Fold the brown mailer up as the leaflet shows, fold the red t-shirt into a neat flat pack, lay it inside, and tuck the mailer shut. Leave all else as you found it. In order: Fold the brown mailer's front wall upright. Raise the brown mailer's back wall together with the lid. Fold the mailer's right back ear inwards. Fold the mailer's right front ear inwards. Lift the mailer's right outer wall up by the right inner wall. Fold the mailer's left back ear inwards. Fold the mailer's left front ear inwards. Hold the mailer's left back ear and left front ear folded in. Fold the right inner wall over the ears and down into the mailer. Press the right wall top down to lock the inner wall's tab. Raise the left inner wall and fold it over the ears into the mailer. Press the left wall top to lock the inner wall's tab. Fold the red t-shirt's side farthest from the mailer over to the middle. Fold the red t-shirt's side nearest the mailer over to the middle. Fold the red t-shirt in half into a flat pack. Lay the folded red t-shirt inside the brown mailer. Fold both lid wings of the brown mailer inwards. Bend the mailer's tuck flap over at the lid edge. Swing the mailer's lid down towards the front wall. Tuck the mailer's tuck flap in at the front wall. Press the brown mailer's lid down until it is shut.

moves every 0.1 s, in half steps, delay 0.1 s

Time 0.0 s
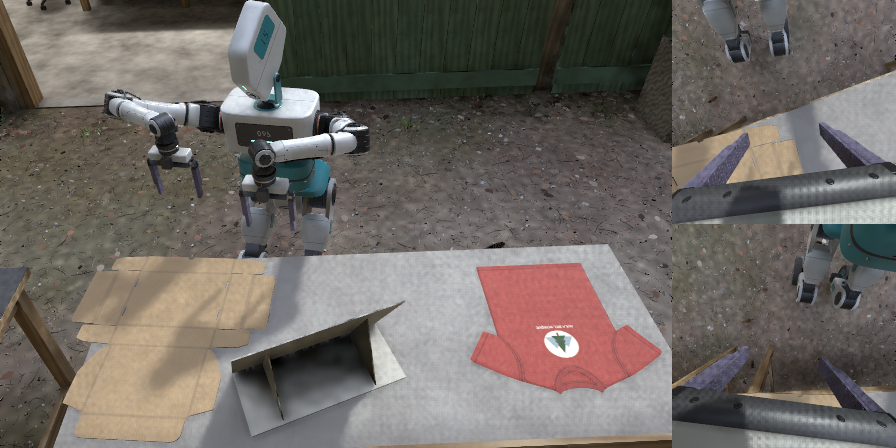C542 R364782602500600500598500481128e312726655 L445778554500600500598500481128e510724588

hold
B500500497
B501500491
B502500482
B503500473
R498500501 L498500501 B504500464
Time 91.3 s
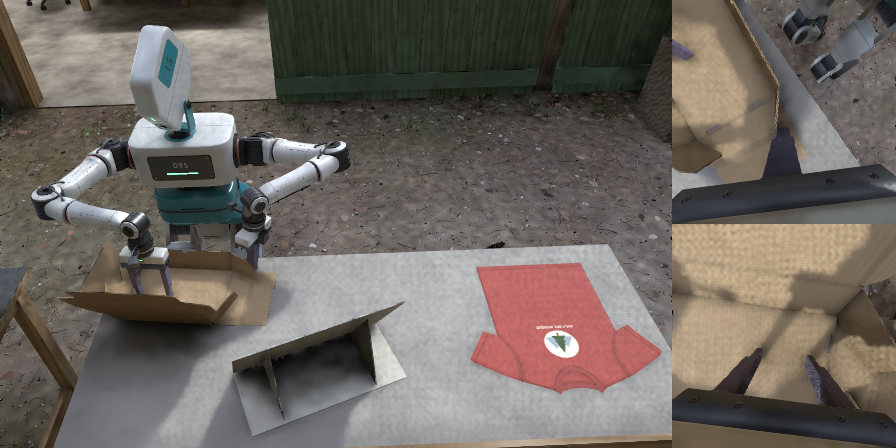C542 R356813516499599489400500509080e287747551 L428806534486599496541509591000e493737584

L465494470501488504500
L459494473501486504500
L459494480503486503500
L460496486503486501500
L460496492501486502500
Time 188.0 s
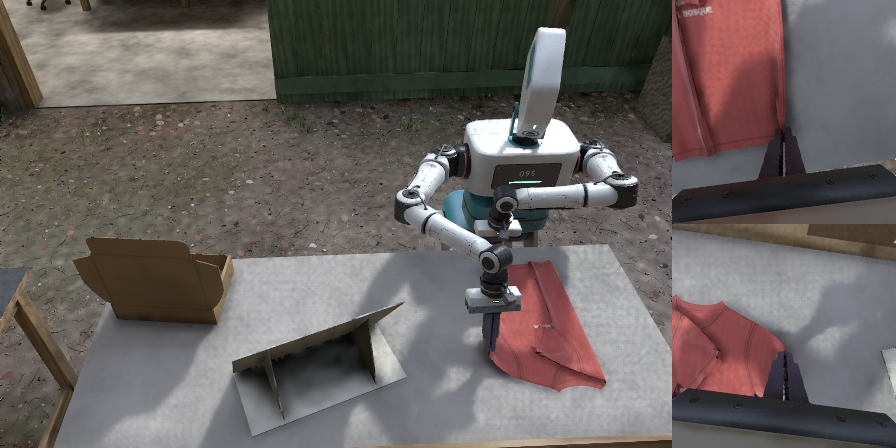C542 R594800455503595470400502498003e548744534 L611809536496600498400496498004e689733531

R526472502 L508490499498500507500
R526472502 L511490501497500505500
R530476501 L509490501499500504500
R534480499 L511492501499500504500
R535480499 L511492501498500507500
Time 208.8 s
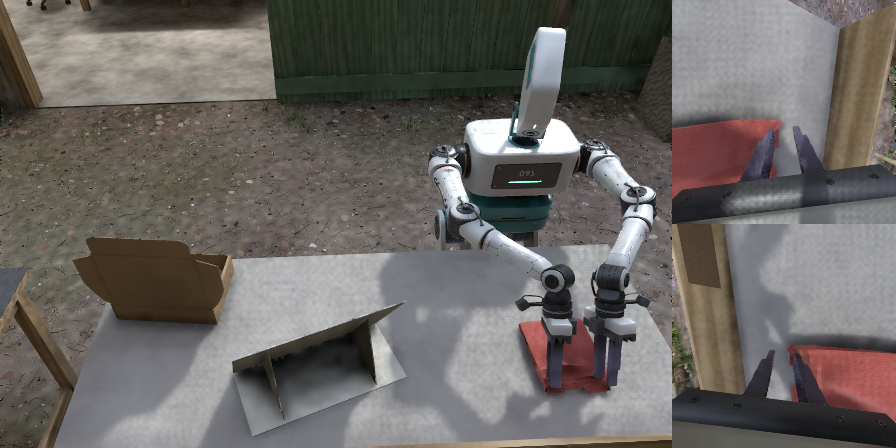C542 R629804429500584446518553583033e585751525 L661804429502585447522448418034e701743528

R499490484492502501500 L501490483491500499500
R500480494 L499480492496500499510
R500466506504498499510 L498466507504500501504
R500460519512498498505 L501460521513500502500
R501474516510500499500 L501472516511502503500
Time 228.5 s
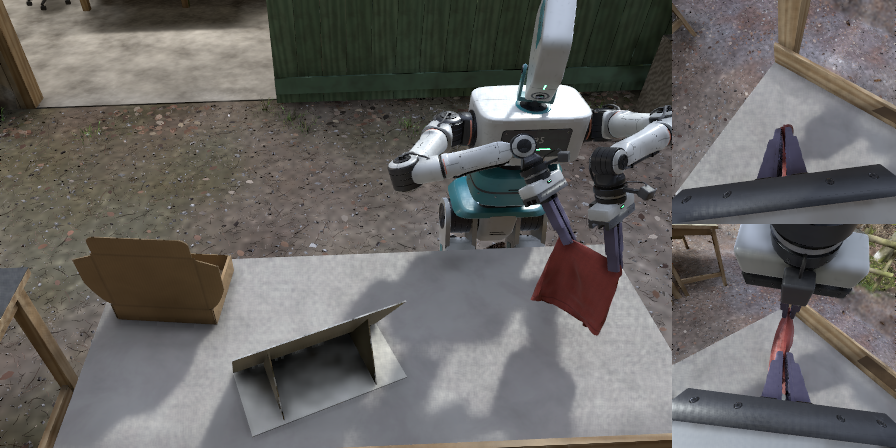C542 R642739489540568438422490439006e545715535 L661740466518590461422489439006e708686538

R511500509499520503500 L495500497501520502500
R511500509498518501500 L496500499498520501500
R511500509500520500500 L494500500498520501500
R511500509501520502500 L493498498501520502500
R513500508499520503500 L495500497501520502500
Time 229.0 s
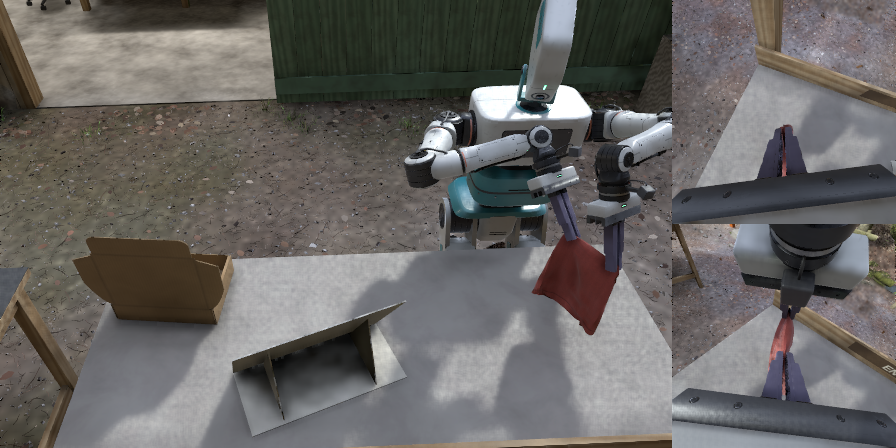C542 R645738492527568432412489454006e556710531 L659739466510590458412488455006e713687538

R511500509500520500500 L496500499498518501500
R511498507500516500500 L496500501498516501500
R508498506500512500500 L496500499500514500500
R508500504500512500500 L497500499500512500500
R506500504500512500500 L496500499500512500500
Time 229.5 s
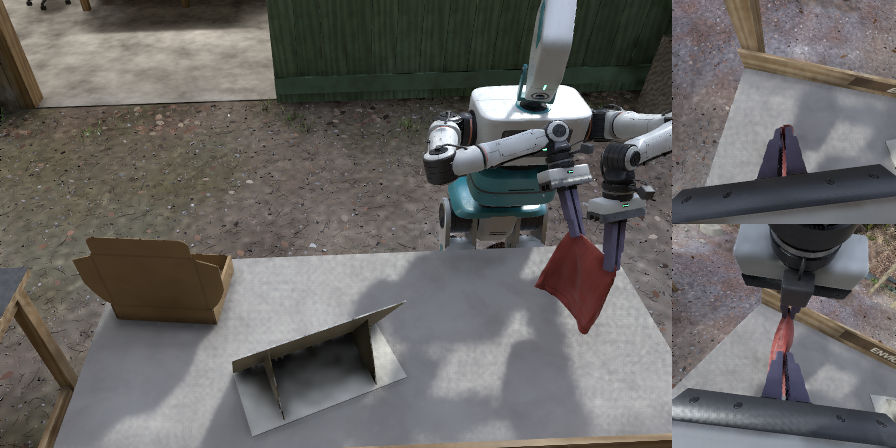C542 R648738494516568428406489468006e566707529 L658740465503590457406488469006e717688538

R505500503
hold
hold
R501500502
hold
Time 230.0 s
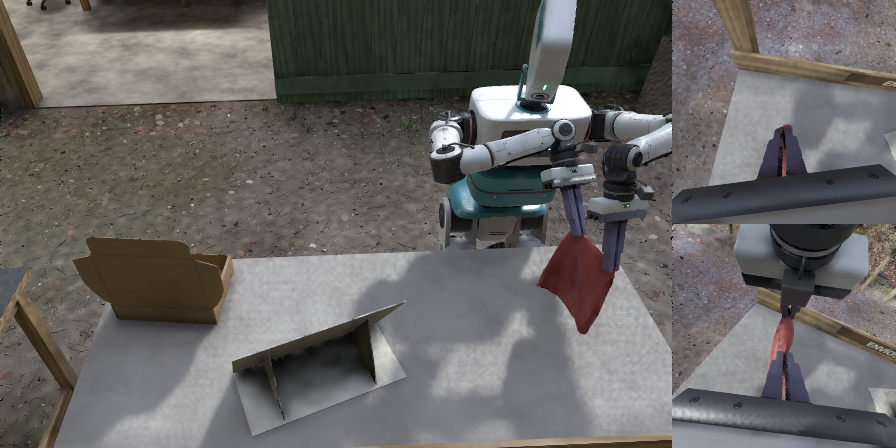C542 R649738494513568428405489472006e568706529 L658740465501590457405488472006e718688538

hold
B500500498
B499500494
B497500487
B495500481
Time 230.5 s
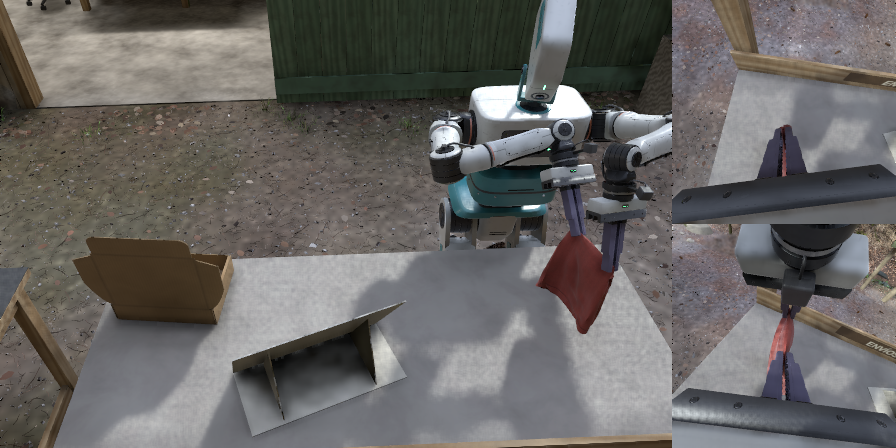C542 R648739494512568428404489473006e567706530 L657740465501590457404488473006e717688538

B494500475
R498500501500502500500 L498498501 B494500468
B493500462
B491501457
R498498501 B489501452
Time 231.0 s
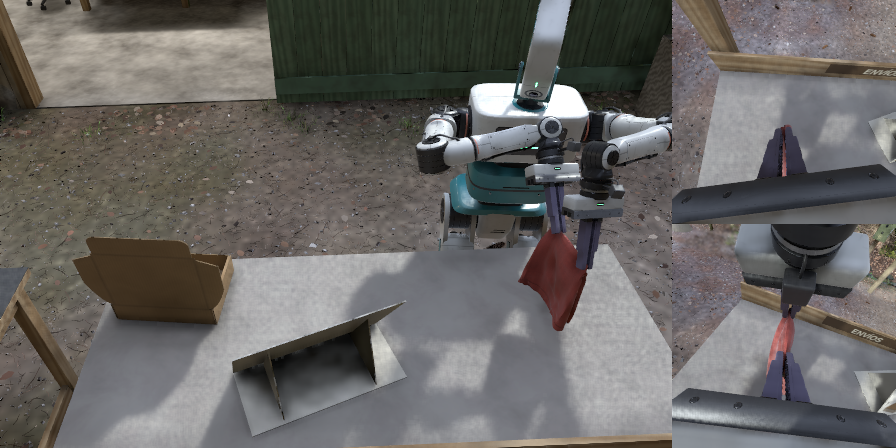C542 R635739498504568427402489484005e559706541 L640739468496590457402488483006e708688533

B488500447
L498500501 B488500442
R498500501 L498500501500502500500 B487501437
L500500500 B486501433
B485501430
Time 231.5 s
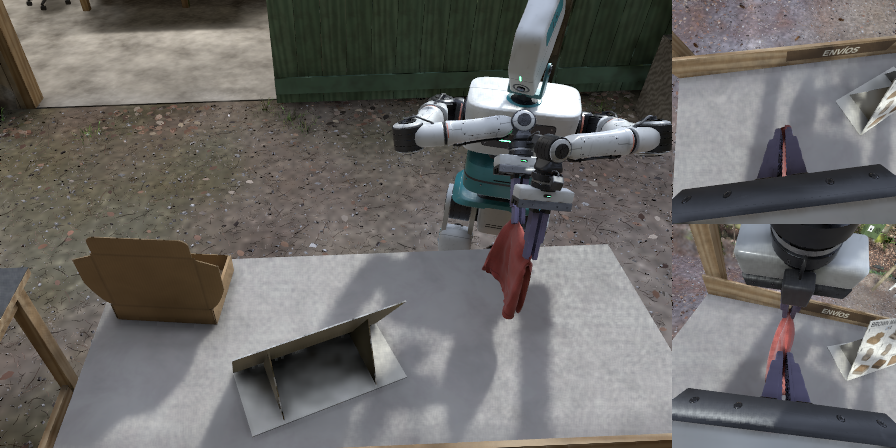C542 R608739510487568428401489508005e543706574 L606740480486590459401488508006e685688527

B485501427
L498500501 B484501424
B483501421
B483502419
B483502418
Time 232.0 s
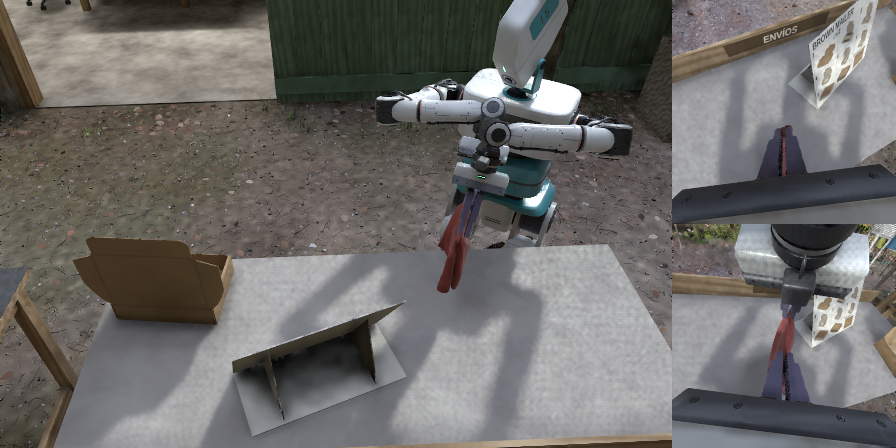C542 R580738533466568435407489536005e536706614 L569740505475590465408488536006e658688527

R500500500 B483501418
B483501417
B483501417
B482501417
B482501419
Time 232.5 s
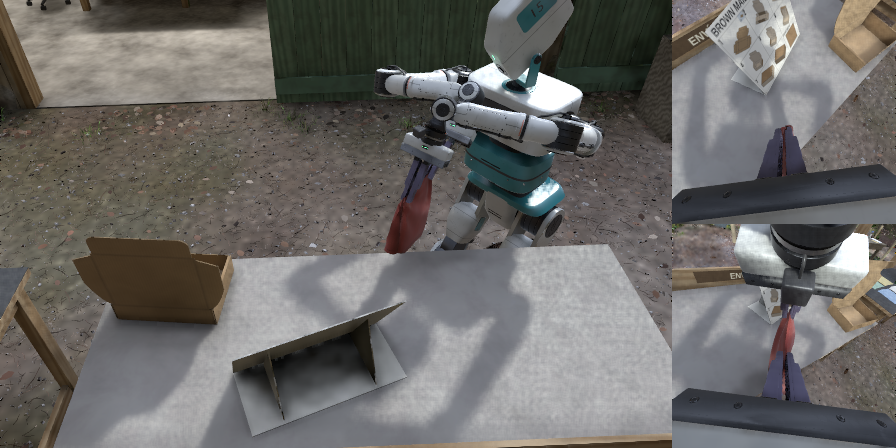C542 R558739567447568449423489563005e542706658 L539740543465590475424488563006e630688536

B483502420
B484502422
B485501425
B485501428
B485501431
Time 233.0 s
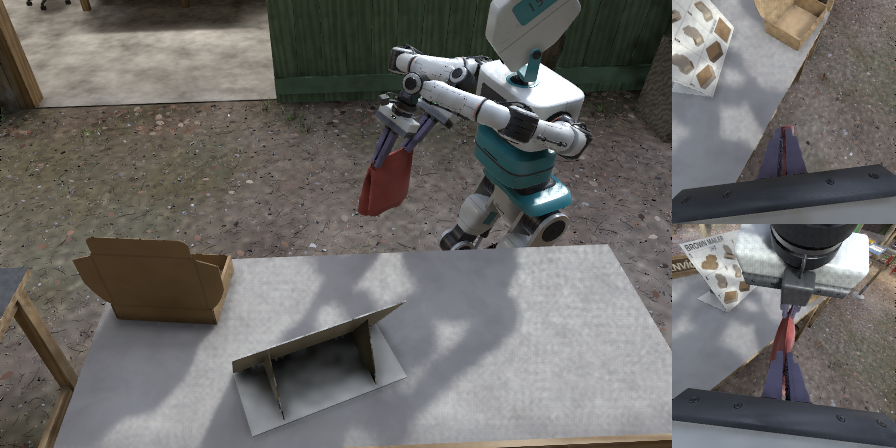C542 R548739603435568467446489583005e560706694 L523739586459590486446488583006e608688552

B486501435
B487501439
B488500443
B490500448
B491500454
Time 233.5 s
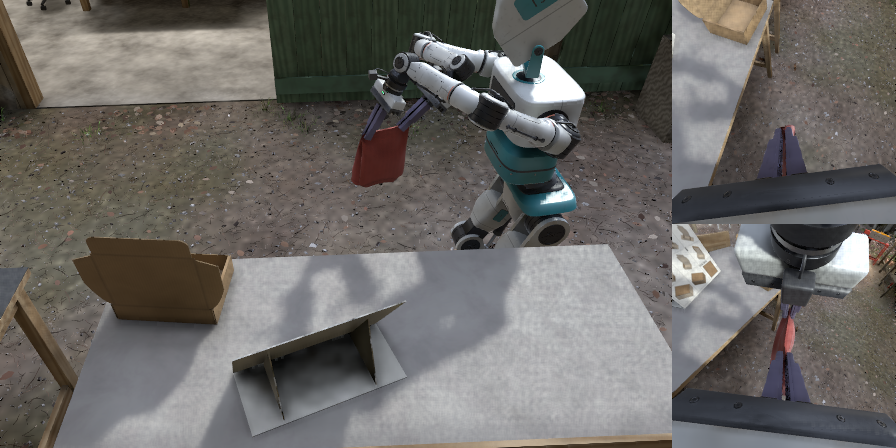C542 R548739630429568482465489593005e577706714 L520739620457590496466488593006e597688566

R499500498 L499500498 B491501459
B492501465
B494500471
R499500498 L499500498 B495500477
B497500483
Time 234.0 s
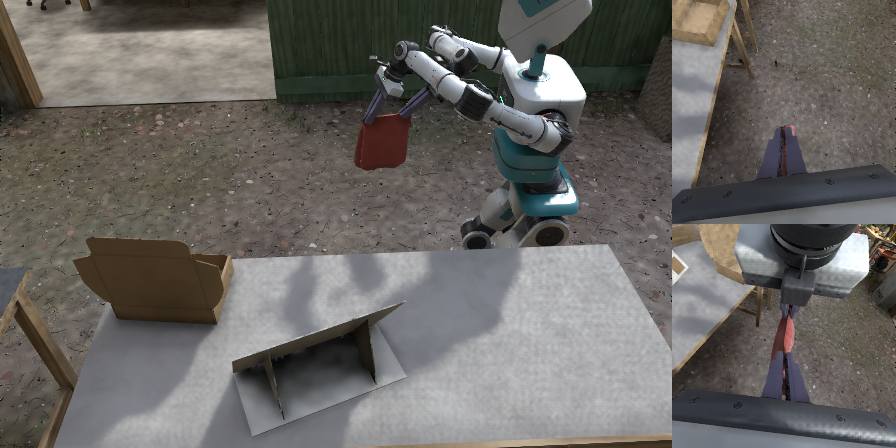C542 R552738650427568494481489597005e594706728 L523739644457590503481488597006e590688578

R501500497 L501500496 B498500489
L499500498
B502500499
B506500500
B511500500
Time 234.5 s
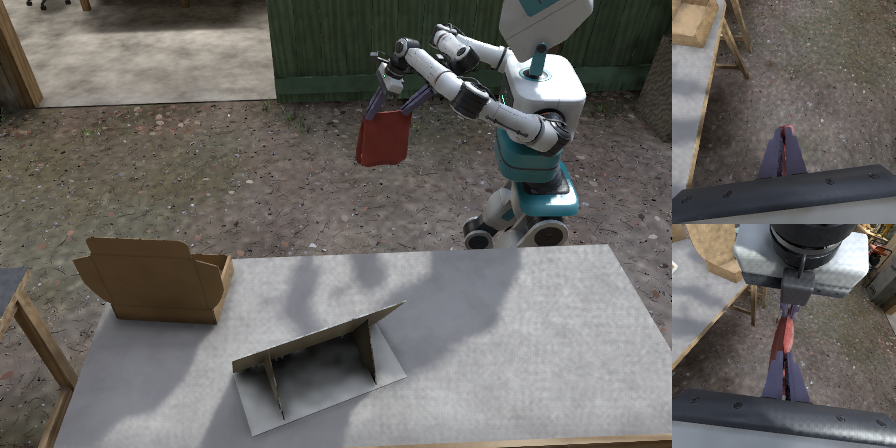C542 R553738653427568496484488598005e595706729 L523739648457590504484488598006e588688580

L498502501500500500500 B516500500
B521500500
B526500500
B530500499
B534500499
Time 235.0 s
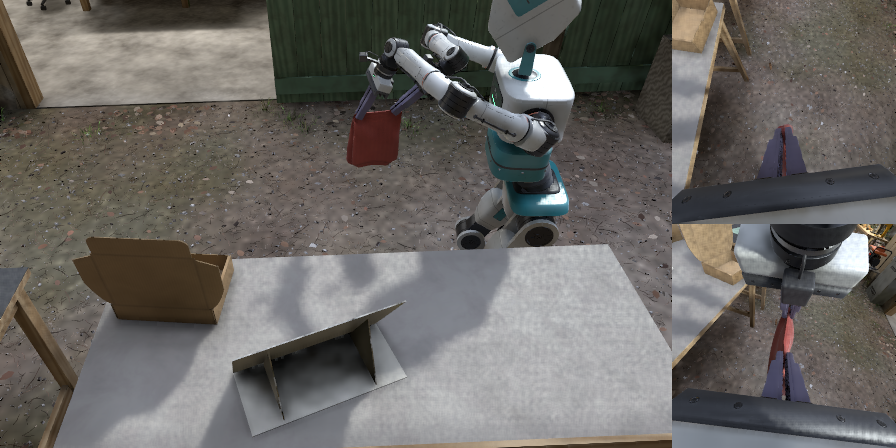C542 R543738654427568496484488598005e587706730 L513739648457590504483488598006e579688581

L500500500 B538500499
B542500499
B546500499
B550500500
B553500500
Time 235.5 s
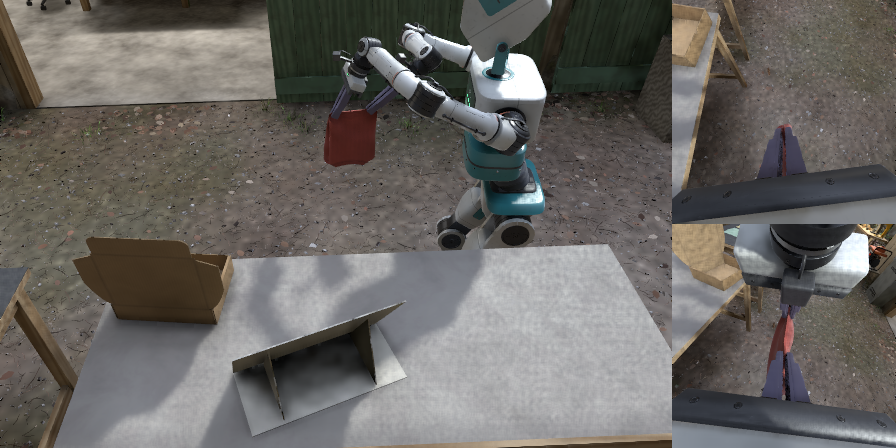C542 R519738657427568496484488598005e559706733 L489739652457590504484488598006e551688584

B557500499
B560500499
B562500499
B564500499
B566500499
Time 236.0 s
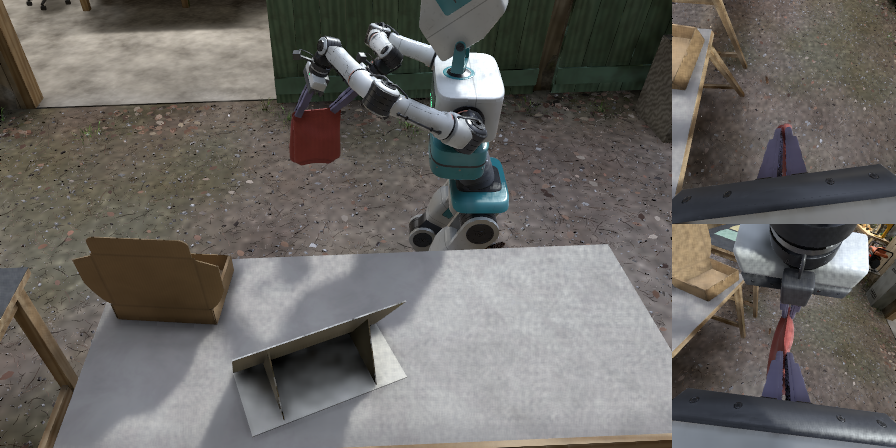C542 R489739660427568496484489598005e533706736 L459739655457590504484488598006e525688587

B569500499
B570500499
B571499499
B572499499
B573500498
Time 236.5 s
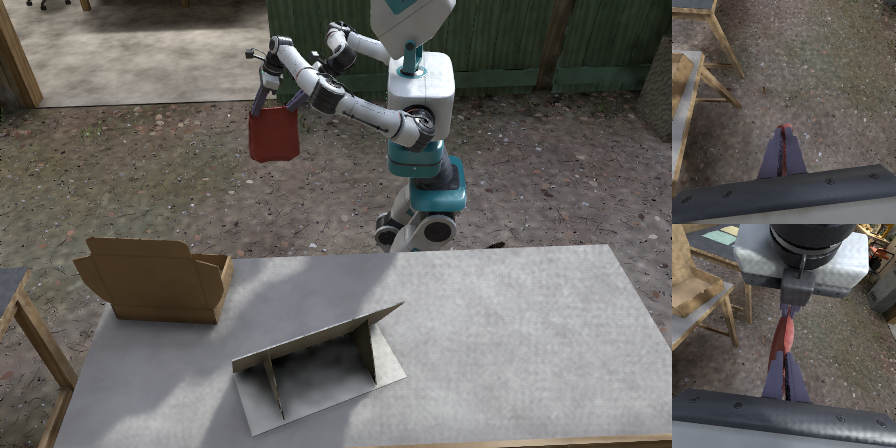C542 R451739665427568496485488598005e495706741 L421739660457590504484488598006e486688591

B574500498
B574500499
B573500499
B572500499
B571500499
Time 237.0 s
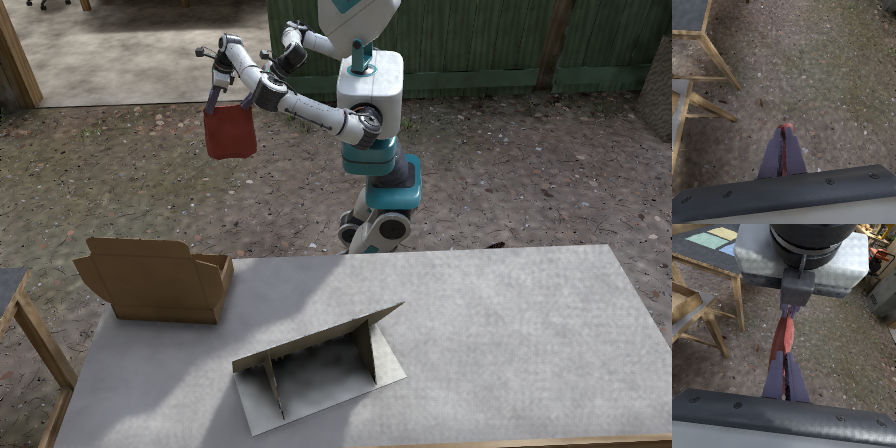C542 R410739670427568497485489598005e455706746 L381739665457590505485488598006e445688597

B570500499
B569500499
B567500499
B564500499
B562500499
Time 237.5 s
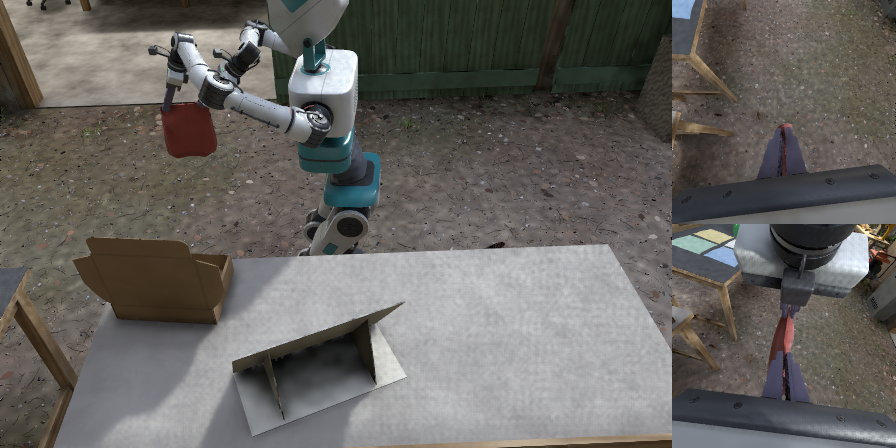C542 R372739675427568497485489598005e417706751 L342740671457590505485488598006e406688602

B560500499
B557500499
B553500499
B549500499
B546500499
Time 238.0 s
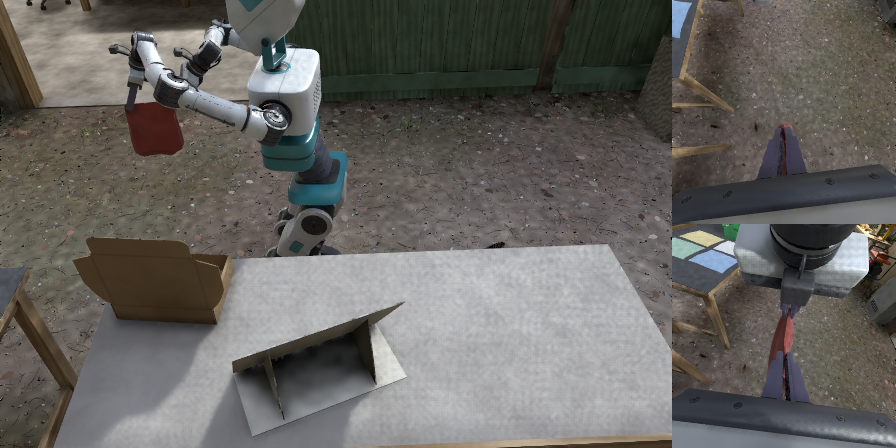C542 R339739680427568497486489598005e385706755 L310740675457590505486488598006e374688606

B543500500
B539500500
B534500499
B529500499
B525500500
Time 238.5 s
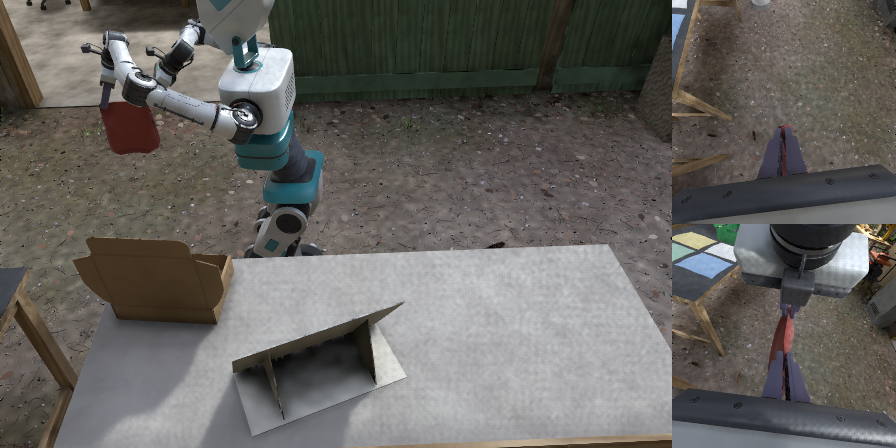C542 R317739683427568498486489598005e362706758 L287740678457590505486488598006e351688609

B521500500
B516500500
B511500500
B507500500
hold
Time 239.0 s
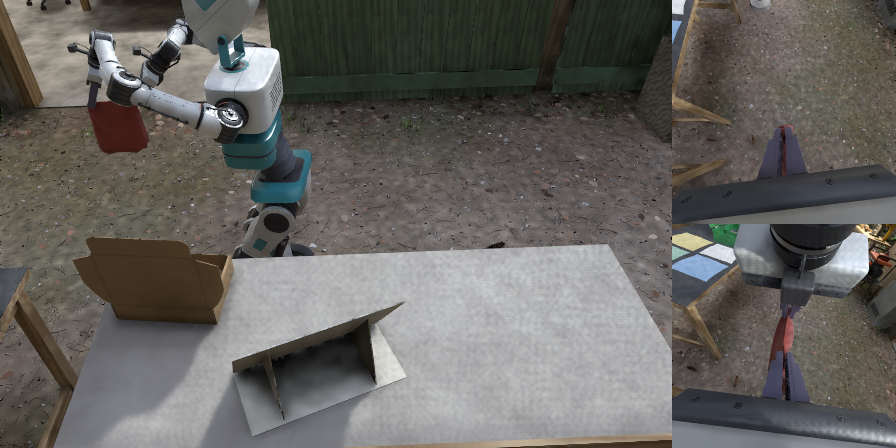C542 R306739684427568498486489598005e351706760 L276740680457590505486488598006e340688610

hold
hold
hold
hold
hold
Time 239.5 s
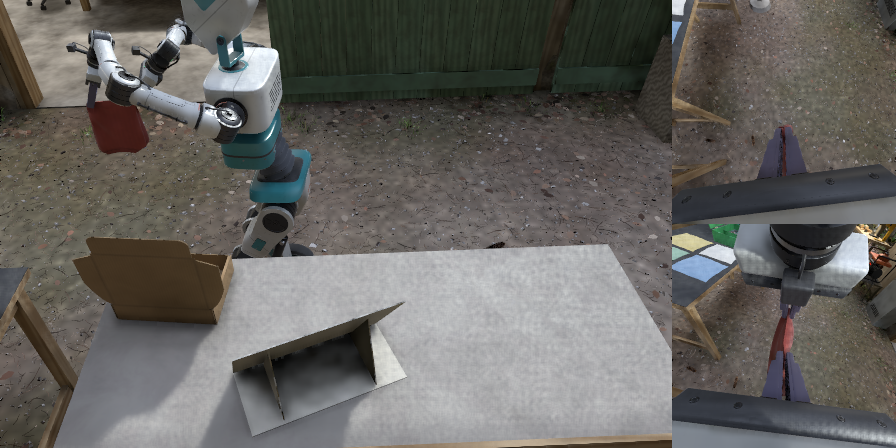C542 R306739684427568498486489598005e351706760 L276739680457590505486488598006e340688610

hold
hold
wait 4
B500500501
B500500505
B501500512
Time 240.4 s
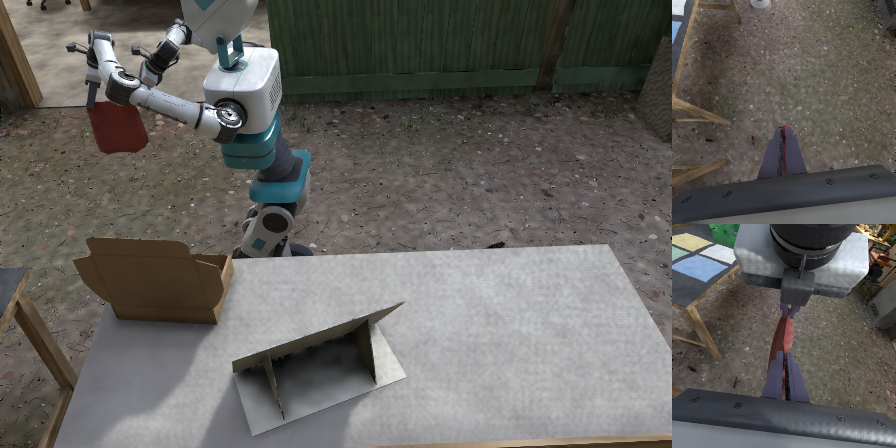C542 R306738684427568497486489598005e351706759 L276739679457590505485488598006e340688610

B502500520
R499500498 L499500498 B503500528
B504500536
B505500543
L499500498 B505500549
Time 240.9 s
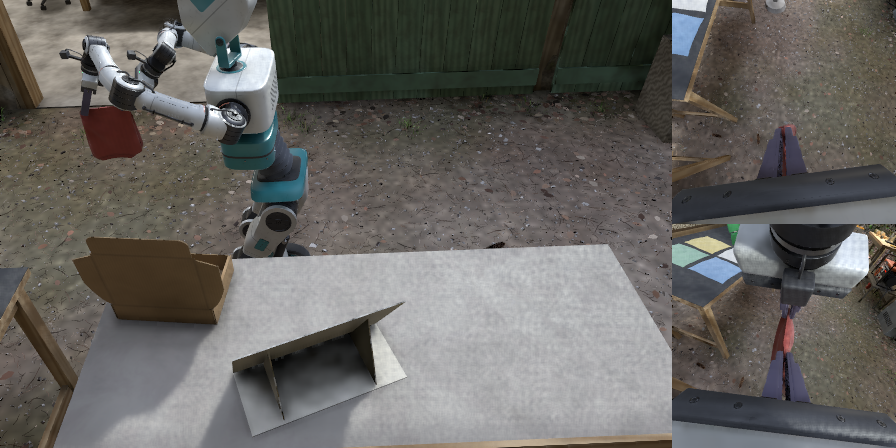C542 R304738671427568490476489596005e343706753 L275739664457590501476488596006e344688603

R499500498 B505501555
B506501560
L501500497 B507500565
R500500500 B508500570
B508500574
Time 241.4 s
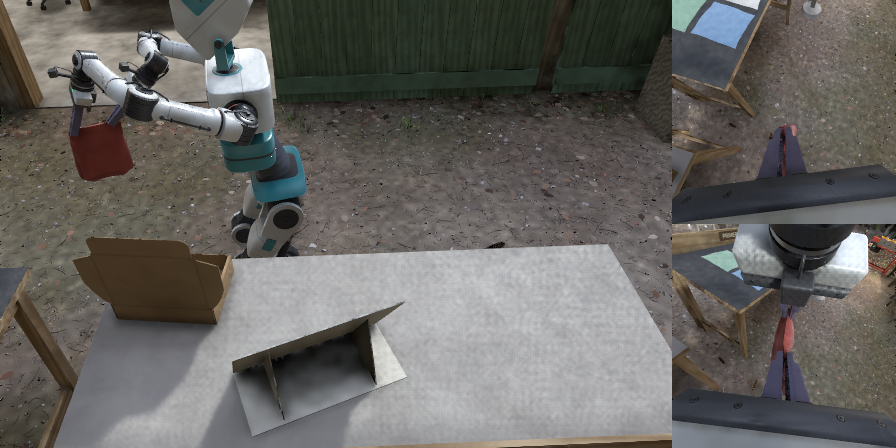C542 R304739643431568474455488588005e325706732 L278740629458590491455488588006e359688586

R502500499500498500500 L499500498500498500500 B508501576
B508501578
B508501580
B508500582
L502498499 B508500582
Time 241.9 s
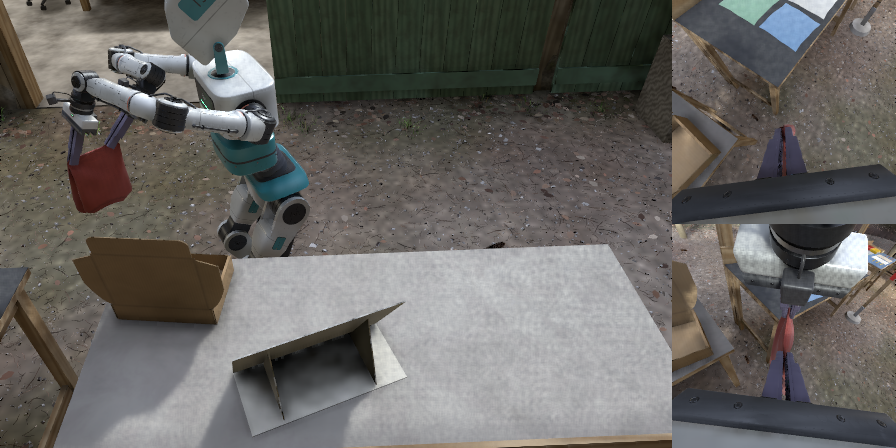C542 R317739604444568452428488568005e305706692 L296740582463590477428488568006e390688567

B509501581
B509501579
B508501577
B507501574
B507500571
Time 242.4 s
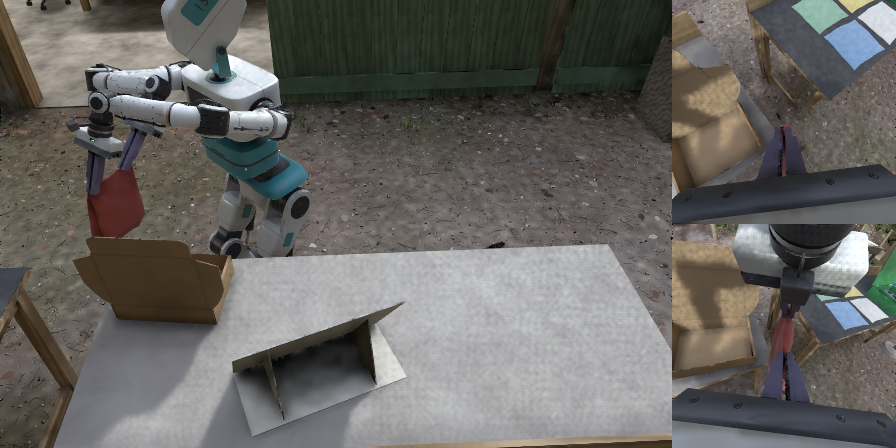C542 R339739574461568438411488543005e302706654 L326739547472590467411488543006e419688561

B507500567
L498500501 B507500561
B506500556
B505500550
L499500503 B504501544
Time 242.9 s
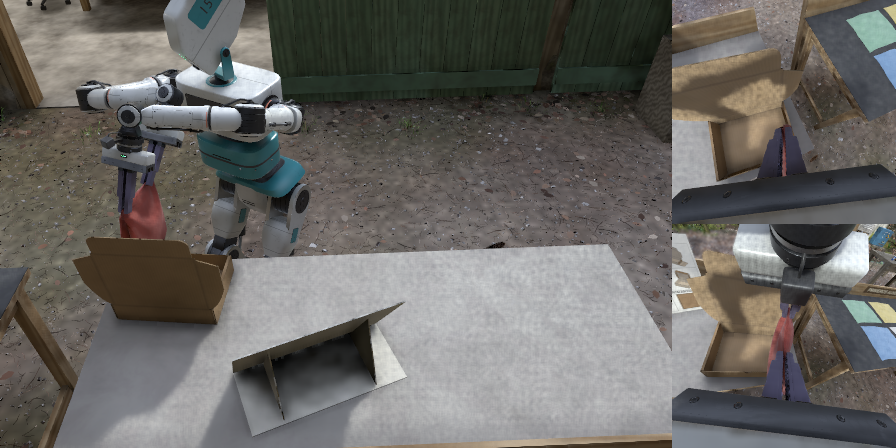C542 R359739558475568431403488523005e305706630 L352739528479590462404488523006e438688561

B504501537
B503500530
R498500501 B502500522
B502500514
R498498501 L498500501 B501500507
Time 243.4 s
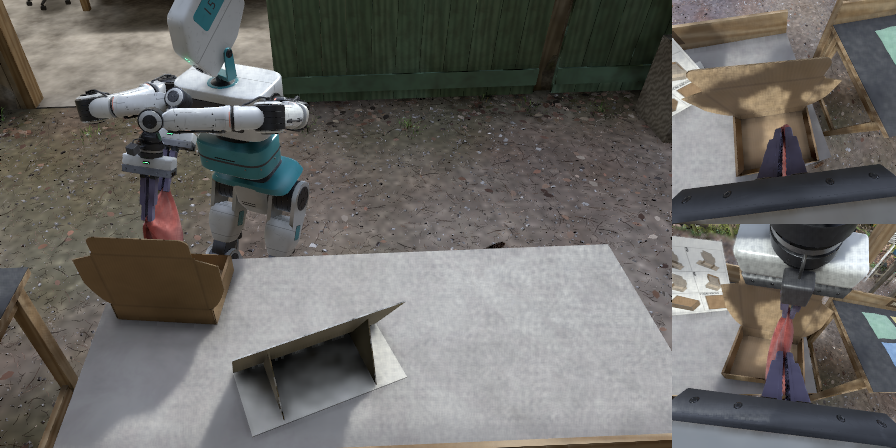C542 R372739550484568428401488511005e310706613 L369739520484590460401488511006e452688564

B506500502
B518500499
R499502498 B530500499
B531500500
B519500500
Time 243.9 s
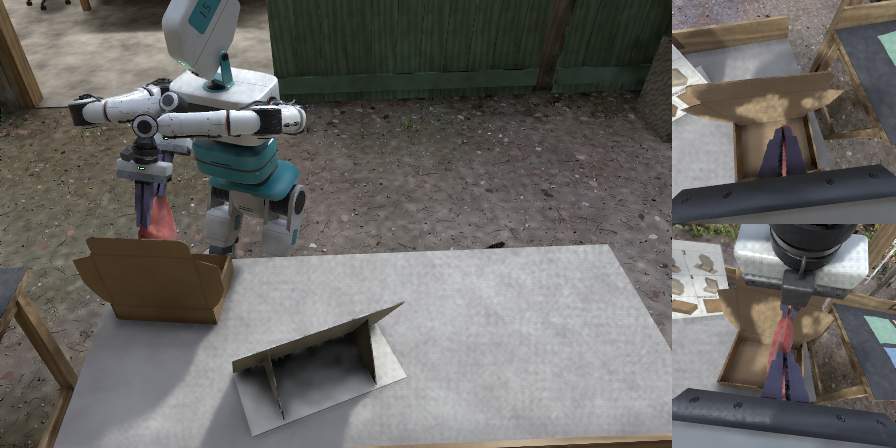C542 R369738542484568428401489511005e308706607 L365740512484590459401488511006e449688558

hold
hold
hold
hold
hold
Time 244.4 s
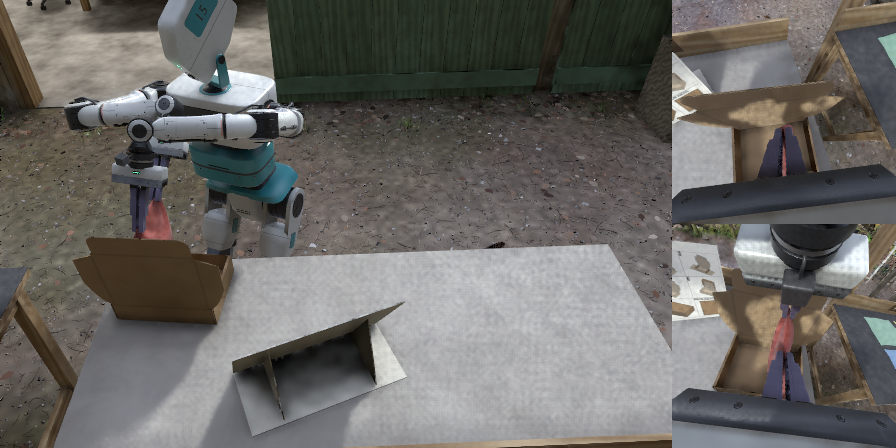C542 R368738539484568428401489511005e306706602 L364739509484590459401488511006e448688553

hold
hold
hold
hold
hold
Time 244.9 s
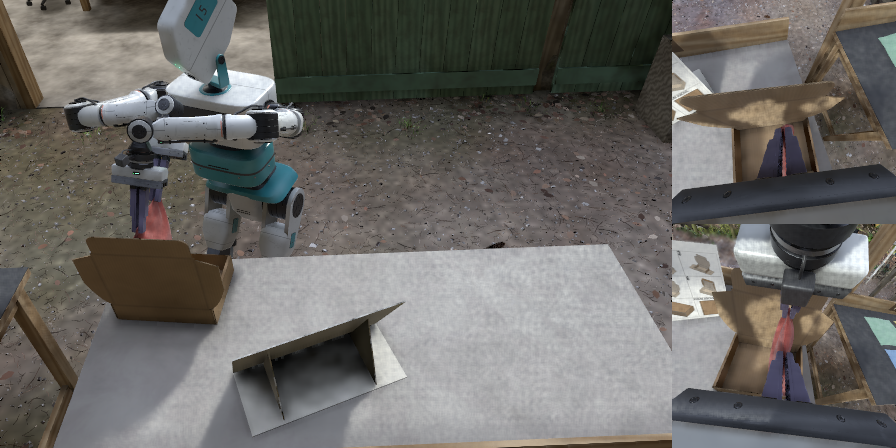C542 R368739539484568428401489511005e306706602 L364740509484590459401488511006e448688553

hold
hold
hold
hold
hold
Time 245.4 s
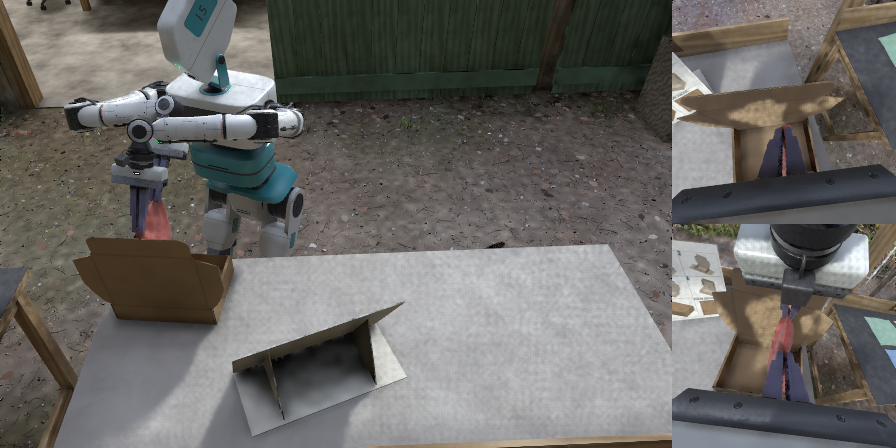C542 R368739539484568428401489511005e306706602 L364740509484590459401488511006e448688553

hold
hold
hold
hold
hold
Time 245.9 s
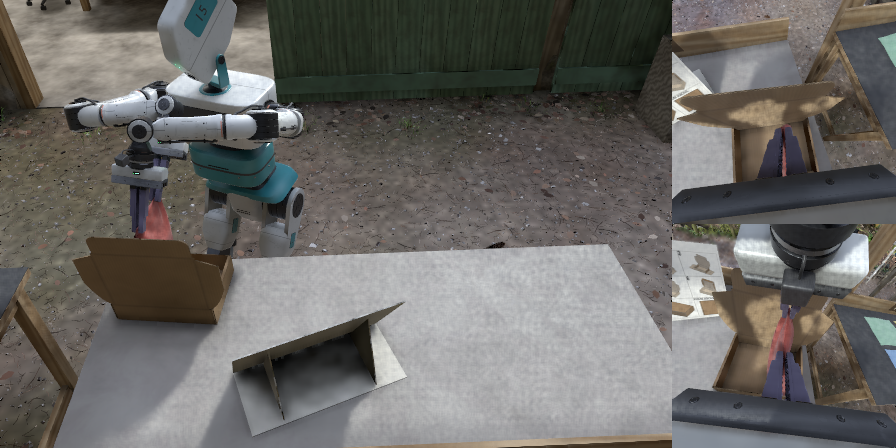C542 R368739539484568428401489511005e306706602 L364740509484590459401488511006e448688553

hold
hold
hold
hold
hold
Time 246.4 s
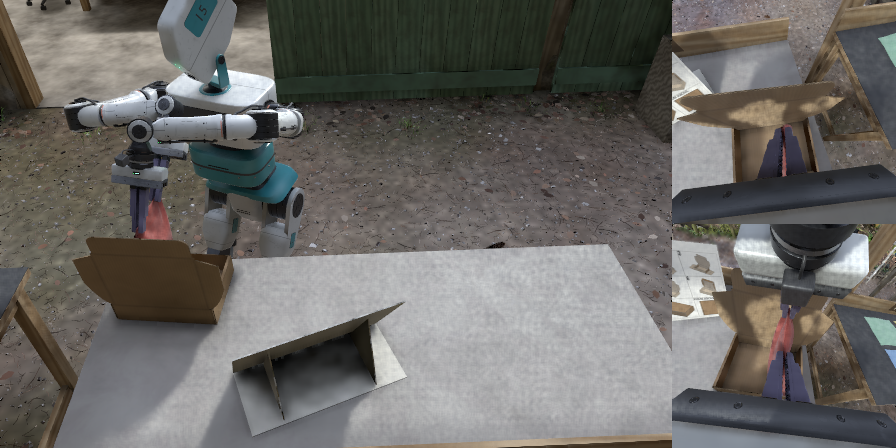C542 R368739539484568428401489511005e306706602 L364740509484590459401488511006e448688553

hold
hold
hold
hold
hold
hold
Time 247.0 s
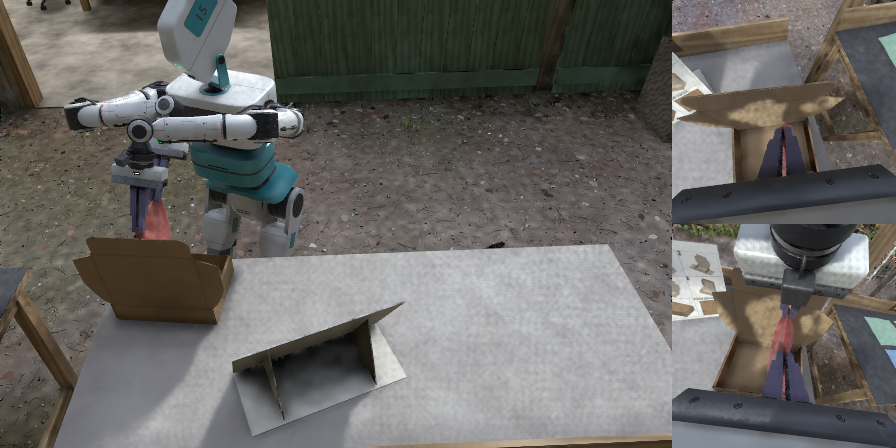C542 R368739539484568428401489511005e306706602 L364740509484590459401488511006e448688553

hold
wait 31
R496504493501498502500 L496504493
R489510485 L491508486501498502500
R485512482501498502500 L487512481501496502500
R486512484499498503500 L490512482499496503500
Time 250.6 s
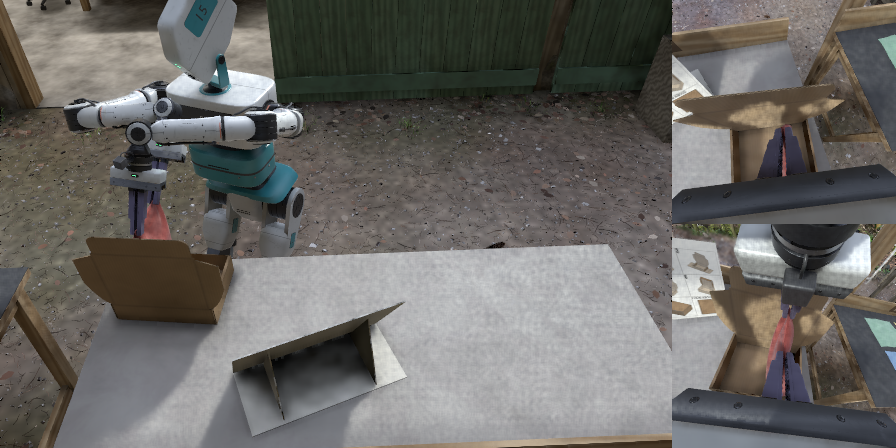C542 R366740537484568428401487510005e305707603 L363741507484590460401487510006e445690553

R489516491499498503500 L490516491
R489522499 L491520497
R490524501 L487524500
R490524501 L488524502
R490524501 L490524501
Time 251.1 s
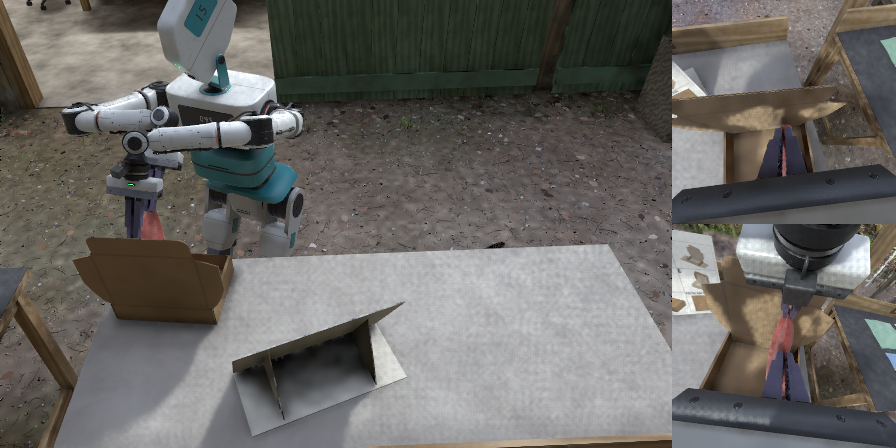C542 R363746536484567428401486509005e302711604 L360747505484590459401486509006e443692552

R489524499 L490524501
R487524500 L487526500
R484528503 L485528501
R484528501 L484528501
R484526501 L482526502
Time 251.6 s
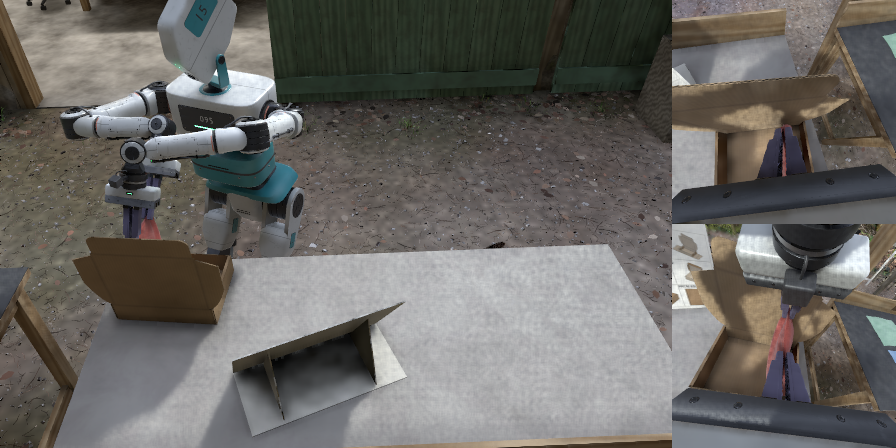C542 R359753536484567428401486509005e298715606 L356754506484590459401486509006e440696551

R478522503 L478520503
R474516504 L473514503
R472512503 L473512503
R472510503 L472512503
R472508503 L470508504
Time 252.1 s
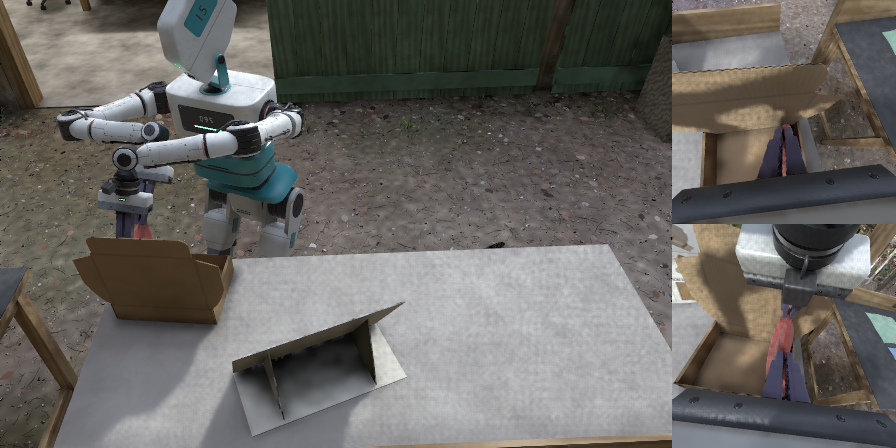C542 R352758536484567428401486509005e293718609 L350758506484590459401486509006e434698552

R467504503 L468502504
R465502503 L467500503
R470500504 L469502502
R482500502 L482502502
hold
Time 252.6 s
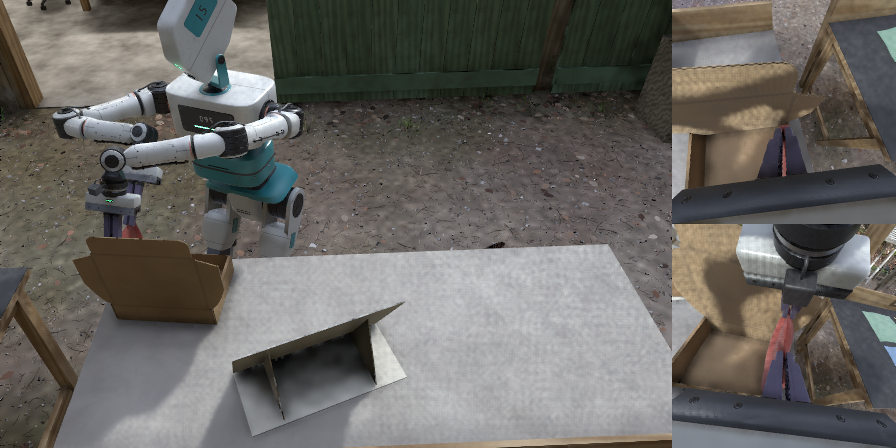C542 R344758537484567428401486509005e287720616 L341759507484590459401486509006e425701555

hold
hold
hold
L498498501
hold
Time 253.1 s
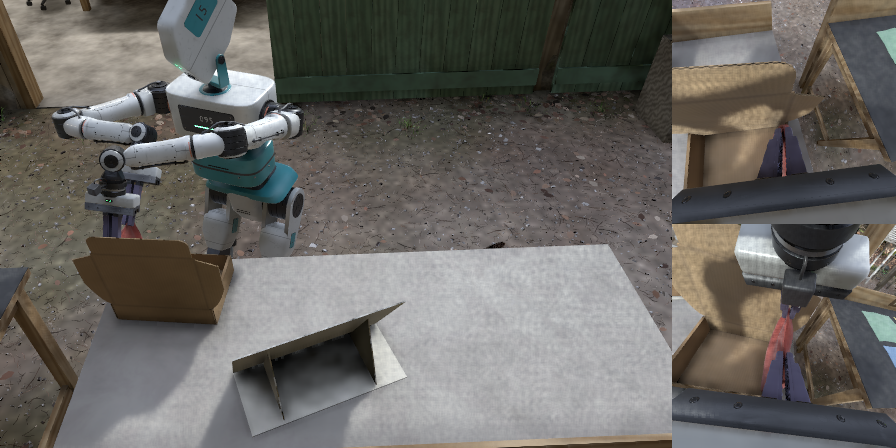C542 R344758537484567428401486509005e287720617 L341759507484590459401486509006e424701555

hold
hold
hold
hold
hold
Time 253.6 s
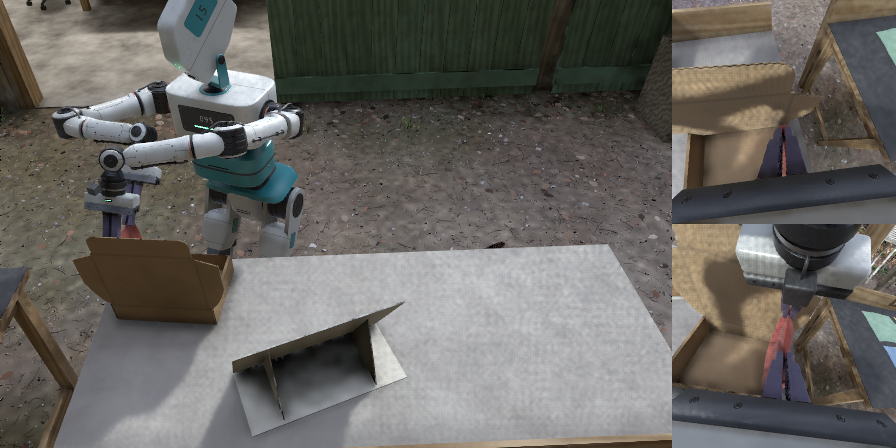C542 R344758537484567428401486509005e287720617 L341759507484590459401486509006e424701556

hold
hold
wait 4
R500510500 L500510500
R503520501 L502518499
R508518499 L508518499
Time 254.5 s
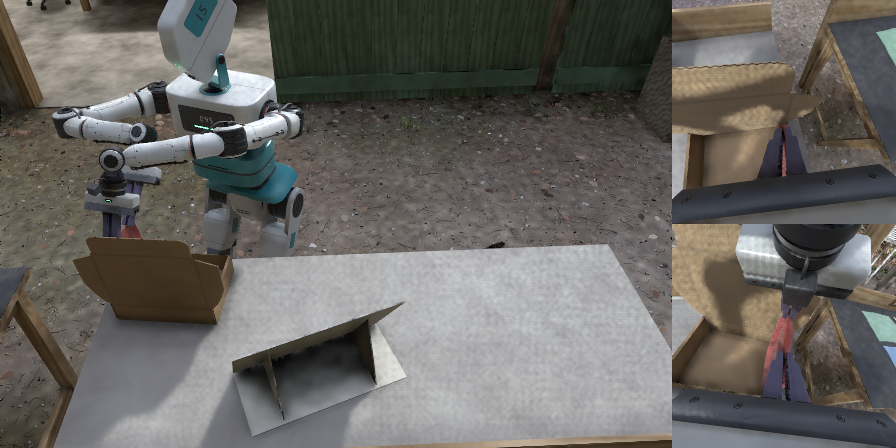C542 R344760537484568428401486509005e287721617 L341761507484590459401486509006e424701555

R516512499e511498488 L515512499
R521510499 L518510498
R520510497 L522510497
R522514497 L525514498
R528516497 L530516496502500499500
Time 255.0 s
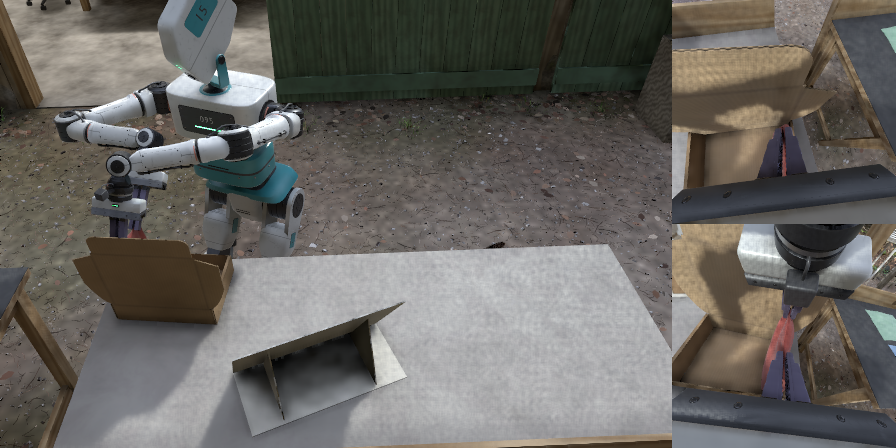C542 R349764537484568428401486509005e290722612 L346764507484590459401486509006e430702552

R532518496 L532518496
R532520496 L530520494
R528520497 L528520495
R527520497 L527520497
R526518496501500502500 L527520497501500502500
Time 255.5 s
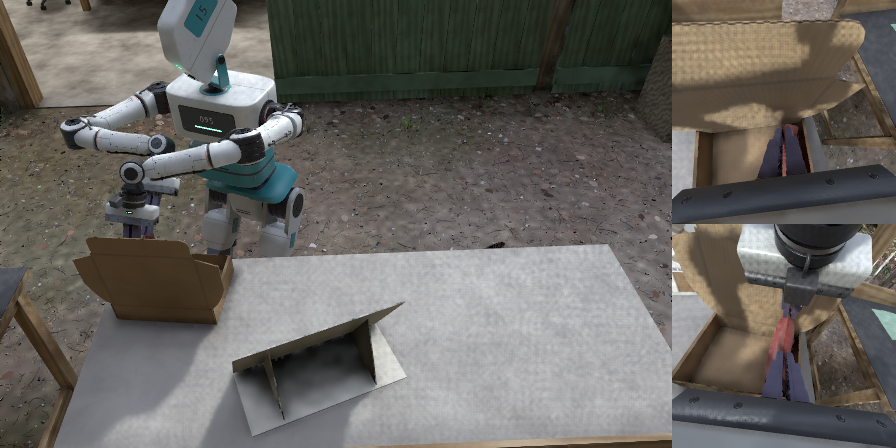C542 R357769536484567428401486509005e297725606 L354769506484590459401486509006e439703549

R526518496 L526520496
R526520496 L528520495501498502500
R525520498501498502500 L526520496
R524518496 L522518497e524500496
R524518496 L522516497e522498497
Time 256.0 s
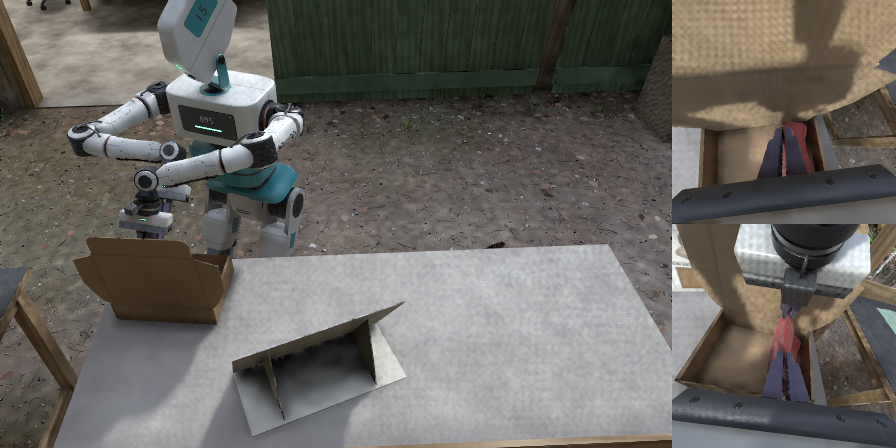C542 R363774535483568428402485509005e302727602 L360775505482590459402485509006e445704547

R522518497 L522516497501500502500e524502496
R522520497499500503500 L522520497
R522520497 L522518497
R522516497 L522518497
R522518497 L524518496
